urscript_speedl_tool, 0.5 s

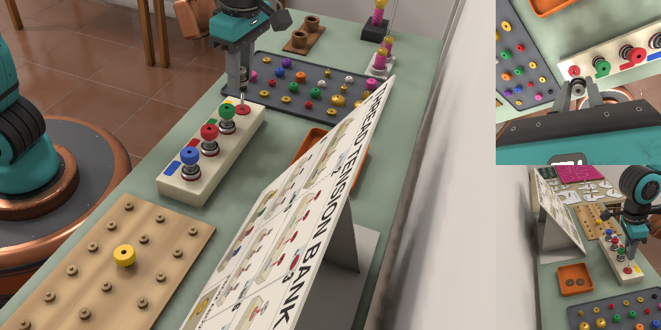R -4 423 685, 0 100 0, -54 -1 -84, 28. Camera 536, 2 68 73, 100 -2 0

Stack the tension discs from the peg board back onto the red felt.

speedl(in_tool([0.000, -0.009, 0.033, 0.00, 0.00, -0.02]), a=5)
rq_move(208)
